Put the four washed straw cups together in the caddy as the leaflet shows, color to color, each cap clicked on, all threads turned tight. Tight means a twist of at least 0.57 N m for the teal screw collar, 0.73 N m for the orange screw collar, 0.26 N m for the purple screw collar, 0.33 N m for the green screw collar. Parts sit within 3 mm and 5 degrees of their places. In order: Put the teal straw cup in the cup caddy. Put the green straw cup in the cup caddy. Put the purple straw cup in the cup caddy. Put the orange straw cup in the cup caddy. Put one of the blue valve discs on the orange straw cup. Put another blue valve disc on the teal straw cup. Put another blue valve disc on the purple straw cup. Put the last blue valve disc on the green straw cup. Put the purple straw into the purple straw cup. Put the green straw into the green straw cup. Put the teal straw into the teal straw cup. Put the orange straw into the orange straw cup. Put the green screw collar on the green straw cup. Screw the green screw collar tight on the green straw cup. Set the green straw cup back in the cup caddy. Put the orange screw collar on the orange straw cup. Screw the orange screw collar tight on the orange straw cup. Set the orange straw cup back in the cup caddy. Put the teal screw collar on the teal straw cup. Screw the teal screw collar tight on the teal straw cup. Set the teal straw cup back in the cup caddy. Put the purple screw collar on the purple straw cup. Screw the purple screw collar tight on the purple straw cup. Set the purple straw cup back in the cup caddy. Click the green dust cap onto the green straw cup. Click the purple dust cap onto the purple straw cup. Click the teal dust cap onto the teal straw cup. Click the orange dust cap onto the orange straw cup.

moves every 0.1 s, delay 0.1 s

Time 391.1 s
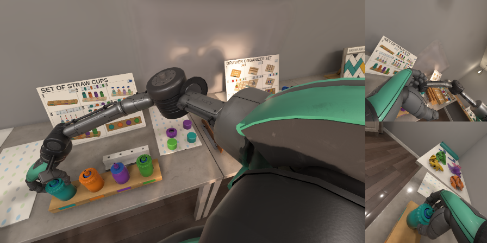C543 R392626310501600500405501469050t515516624i521580625m504582625r487576621l473578609e492549331 L390557289599504513513499401082t515502625i521405625m504405625r488404622l473404606e392570190 E456542

Rt501517498i499491500m500496500
Rt500506500i500497500m500498500
Rt500499500i500501500m500501500r500501500l500501500
Rt500499500r500502500l500502500
Rt500499500i500502500m500502500r500503500l500503500
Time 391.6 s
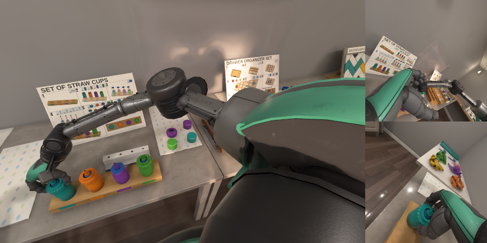C543 R392627310501600500405501469054t515513624i521581625m504582625r487576621l473579609e492549331 L390557289599504513513499401082t515502625i521405625m504405625r488404622l473404606e392570190 E456542

Rt500499500i500503500m500503500r500503500l500503500
Rt500494500i500506500m500506500r500507500l500507500
Rt500491500r500510500l500507500
Rt500493500m500502500
